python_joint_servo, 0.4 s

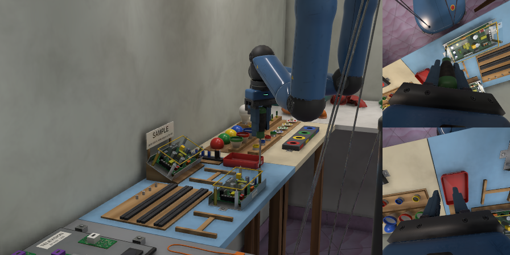R joints 3 -2 100 0 -98 -8, 423 -230 125, 0 0 -100, -10 100 0, 32. L joints -44 -2 115 0 -113 12, 319 -14 205, 0 0 -100, 52 85 0, 31. Torso joints 840. Base. Camera -392 1637 650, 49 -84 -24, -86 -50 -1
right.servo_j([0.045, -0.036, 1.748, 0.005, -1.713, -0.143])
right.gripper.move(0.032)
left.servo_j([-0.765, -0.035, 2.001, 0.001, -1.965, 0.216])
left.gripper.move(0.031)
torso.move(0.840)
base.move(0.000, 0.000, 0.000)

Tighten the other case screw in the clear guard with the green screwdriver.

left.servo_j([-0.768, -0.035, 2.001, 0.000, -1.965, 1.096])
left.gripper.move(0.000)
